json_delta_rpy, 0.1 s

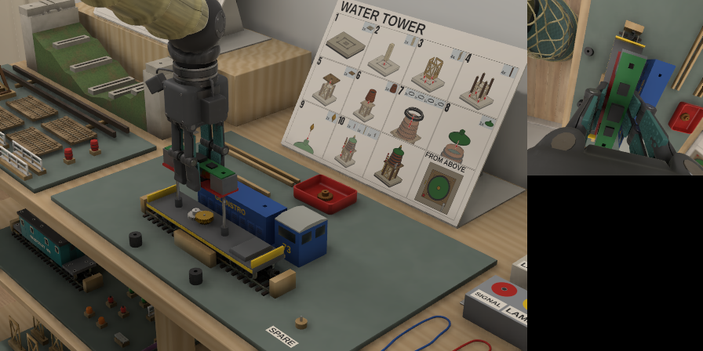R 686 132 133, -1 0 -100, 92 38 0, 33. Camera 393 -1005 734, 29 84 -46, 94 -33 -1

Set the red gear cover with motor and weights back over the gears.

{"arm": {"position": {"x": 0.3, "y": 0.1, "z": -0.7}, "rotation": {"roll": 0.0, "pitch": 0.0, "yaw": -0.2}, "grip": 0.01}}
